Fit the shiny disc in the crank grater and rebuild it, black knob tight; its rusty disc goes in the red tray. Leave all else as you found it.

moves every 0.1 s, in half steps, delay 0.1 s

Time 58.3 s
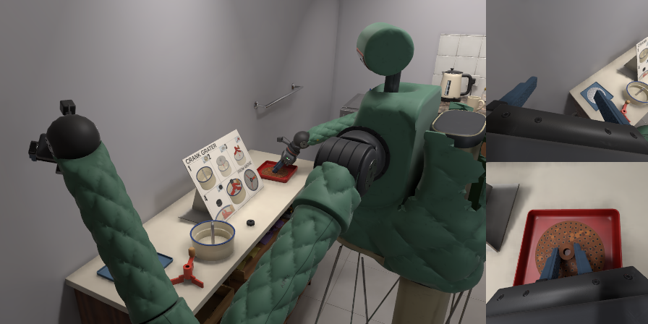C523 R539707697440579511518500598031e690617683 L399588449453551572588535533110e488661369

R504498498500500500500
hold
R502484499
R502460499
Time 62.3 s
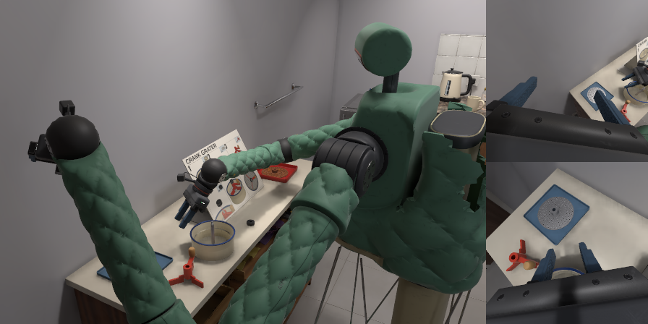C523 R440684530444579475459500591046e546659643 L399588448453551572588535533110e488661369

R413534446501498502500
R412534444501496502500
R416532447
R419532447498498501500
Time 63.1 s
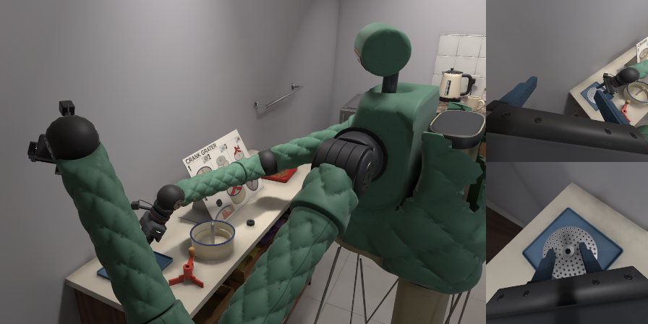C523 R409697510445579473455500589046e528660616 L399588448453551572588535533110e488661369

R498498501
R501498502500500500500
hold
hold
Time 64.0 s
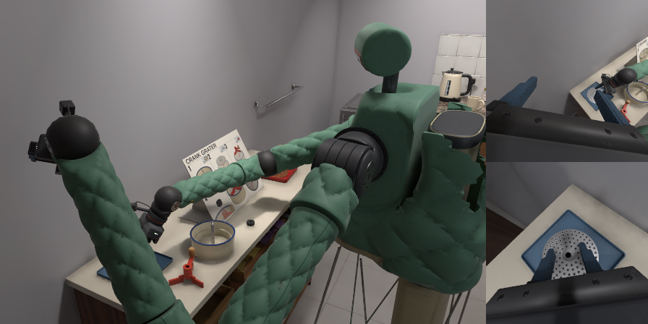C523 R409697510445579473455500589046e527660616 L399588448453551572588535533110e488661369

hold
hold
R504518498
R505540497
R506548499
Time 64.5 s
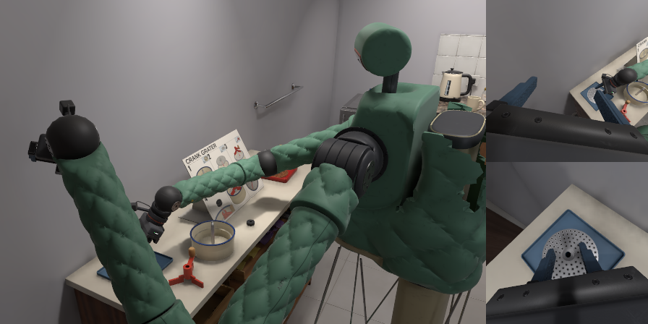C523 R409700510445579473455500589046e528662615 L399588448453551572588535533110e488661369

R506538499
R504520500
hold
hold
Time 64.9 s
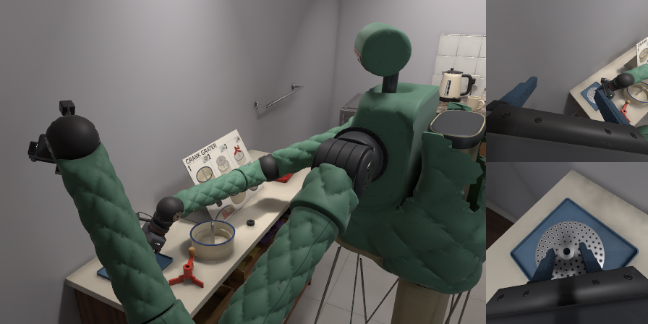C523 R409707510445579473455500589046e530665614 L399588448453551572588535533110e488661369

R502496499500500500468
hold
R503496501
hold
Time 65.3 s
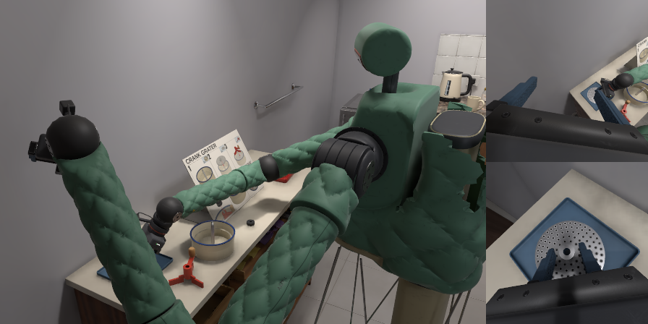C523 R409707509445579473455500589027e530665614 L399588448453551572588535533110e488661369

hold
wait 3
R503472501
R503448501
R508422503e481462507
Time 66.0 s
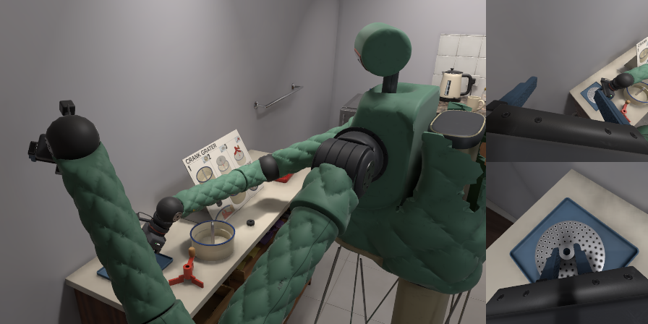C523 R409704510445579473455500589027e529663615 L399588448453551572588535533110e488661369

R518410504
R540408516
R560420525500498500500
R581442535
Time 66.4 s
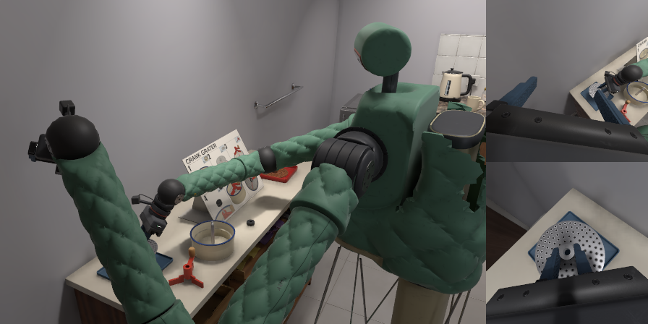C523 R415687512445579473455500589027e529656623 L399588448453551572588535533110e488661369

R592462538
R598472542
R597476540
R600480541500498500500
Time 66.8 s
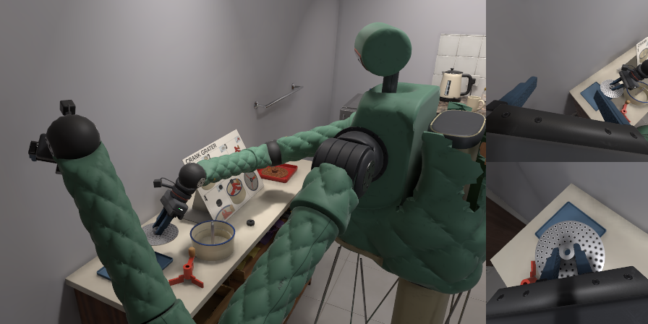C523 R433679520445579472455499589027e539656637 L399588448453551572588535533110e488661369

R600484541
R601488542e557502558
R600492541499498498500
R595494541
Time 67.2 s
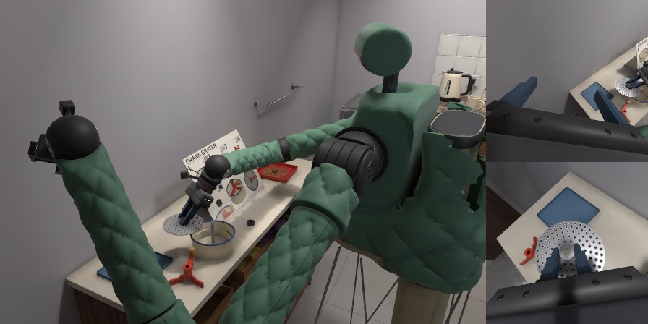C523 R454676529445578472454499589027e552657651 L399588448453551572588535533110e488661369

R585498535
R568498528
R548498518
R526498511
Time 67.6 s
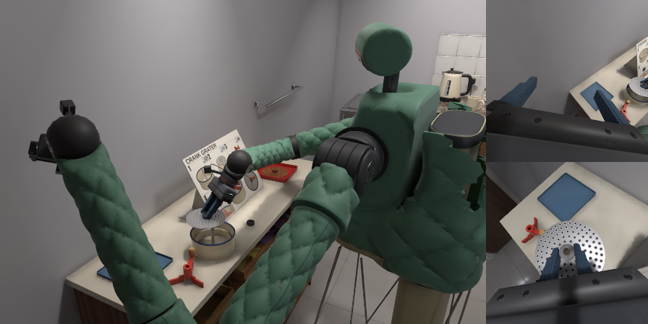C523 R470675536445579471453500588027e563659658 L399588448453551572588535533110e488661369

R513498504
R505498502
hold
hold
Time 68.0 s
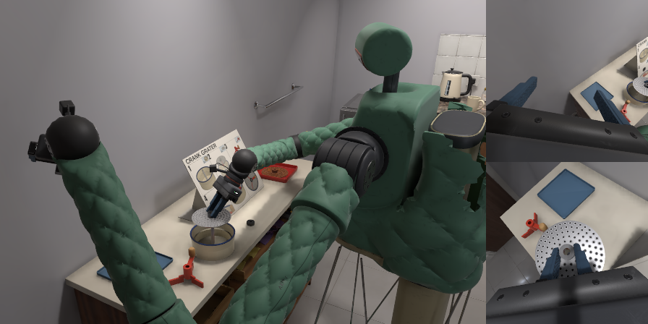C523 R472676537446579471453500588027e564659659 L399588448453551572588535533110e488661369

hold
R505506502
R507516501
R506522499e504508498
R504522500
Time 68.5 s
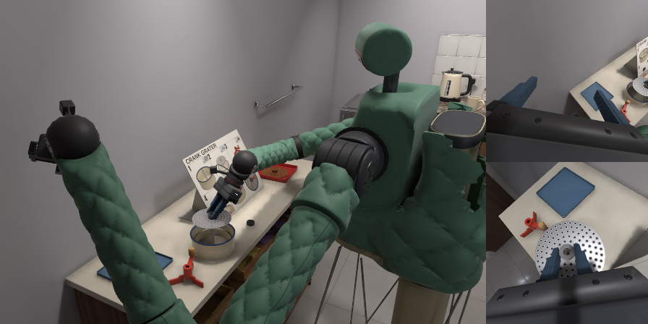C523 R472678537446579471453500588027e565660659 L399588448453551572588535533110e488661369

R503522501
R503524501
R503530501
R503538501
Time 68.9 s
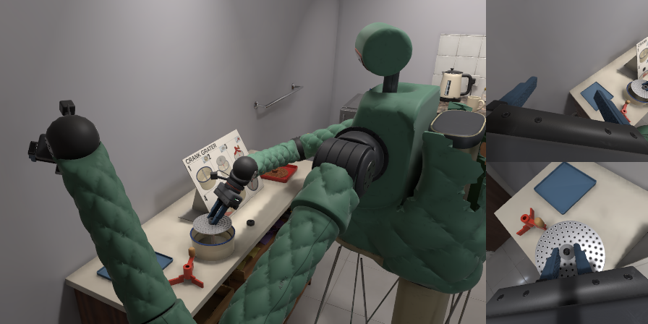C523 R472684537446579471453500588027e567663659 L399588448453551572588535533110e488661369

R503546501
R504550500
R504544500
R503530501
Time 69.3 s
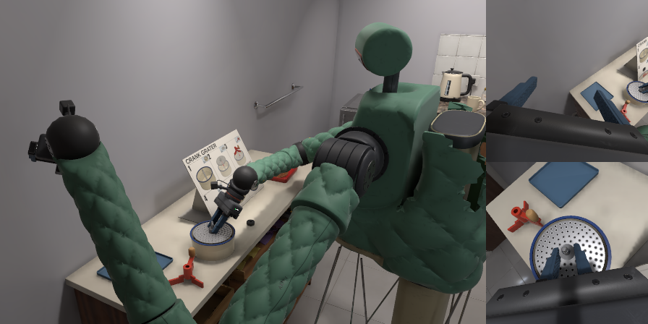C523 R472694537446579471453500588027e571669657 L399588448453551572588535533110e488661369

R503514501e499502498
R503506501
hold
hold
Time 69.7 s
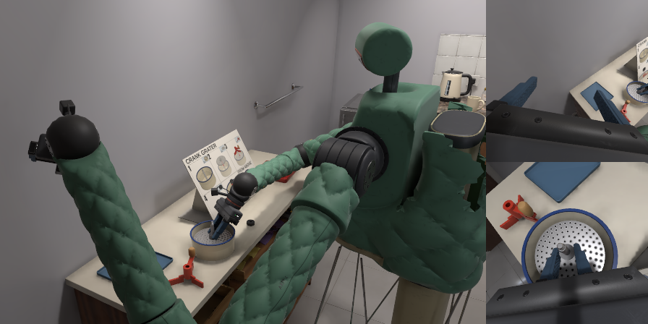C523 R472698537446579471453500588027e571669657 L399588448453551572588535533110e488661369

hold
R503496501500500500519
hold
hold
hold
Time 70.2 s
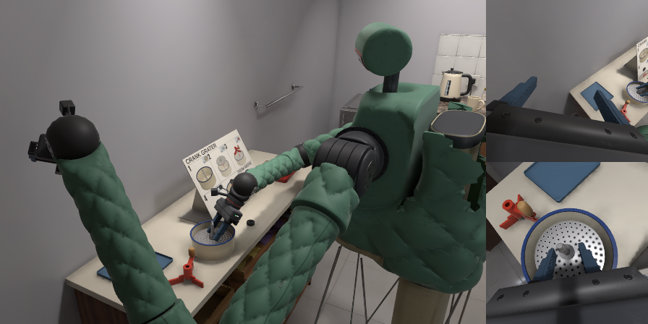C523 R472698537446579471453500588046e571669657 L399588448453551572588535533110e488661369

R504486498
R504464500
R501438497500498500500
R499416494500496500500
